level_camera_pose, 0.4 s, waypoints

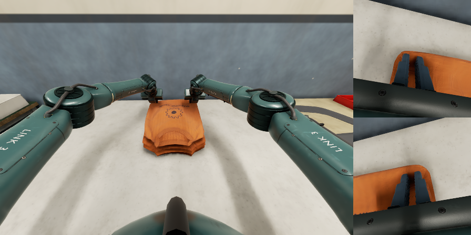R 96 369 641, -2 79 61, 100 0 3, 11. L -134 368 641, -2 79 61, 100 1 1, 12. Base. Head 0 38. Camera 1251, 0 61 79, 100 0 0
R524592410498579561600500503011 L466592410498579561600501501012 B500500500 E500500

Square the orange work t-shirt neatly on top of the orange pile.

R524588410498580560600500503014 L467587410498580561600501501015
